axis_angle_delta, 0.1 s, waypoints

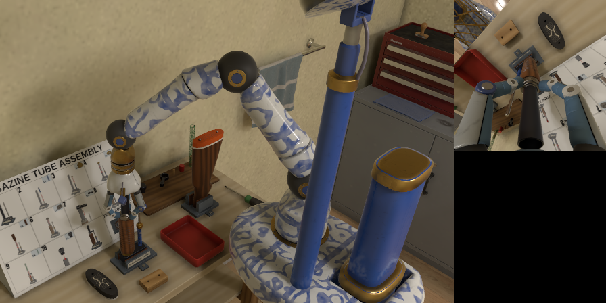R 413 322 186, 0 0 -100, 92 38 0, 26, tips 0 -20 144, 13 17 144, -21 7 145. Base. Camera -488 926 1095, 56 -62 -54, -71 -70 7

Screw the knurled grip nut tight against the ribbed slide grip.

position: 0.0 0.0 0.0; rotation: -0.19 0.15 -0.97 0.6; gripper: 1.1; thumb: 0.0 1.8 -0.9; index: -2.0 -1.7 -1.3; middle: 2.6 -1.2 -1.5
base: 0.0 0.0 0.0
